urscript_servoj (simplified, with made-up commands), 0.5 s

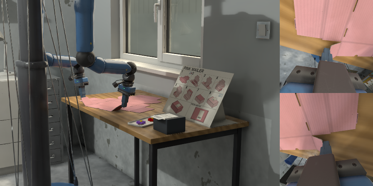R joints 2 -9 90 12 -83 -6, 369 -177 803, -1 21 -98, 4 -98 -21, 0. L joints 1 -12 93 12 -81 -1, 350 176 802, 1 -21 -98, 4 -98 21, 0. Torso joints 803. Base. Camera -1270 -1868 1312, 71 68 -18, 69 -72 0
right: servoj([0.0331, -0.1514, 1.5778, 0.2167, -1.4436, -0.1056])
right: rq_move(255)
left: servoj([0.0259, -0.2110, 1.6306, 0.2139, -1.4206, -0.0143])
left: rq_move(255)
set_torso([0.803])
set_base([0.000, 0.000, 0.0000])

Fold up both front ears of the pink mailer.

right: servoj([-0.0817, -0.1653, 1.6432, 0.3128, -1.4719, 0.0095])
left: servoj([-0.0960, -0.2172, 1.6872, 0.3054, -1.4366, 0.1050])
left: rq_move(254)
set_base([0.000, 0.000, -0.0004])
